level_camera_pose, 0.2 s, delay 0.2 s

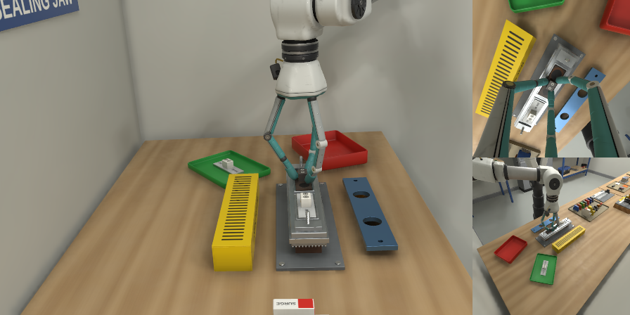R 94 359 829, 0 100 0, 100 0 -7, 21, tips 0 -14 199, 16 9 200, -16 9 200. Base. Camera 429, -2 36 93, 100 7 0
R524590457500600500600500493021t500500500i500500500m500500500 B500500500

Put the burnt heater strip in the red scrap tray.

R524588457500600500600500493004t500506498i491495497m509495497
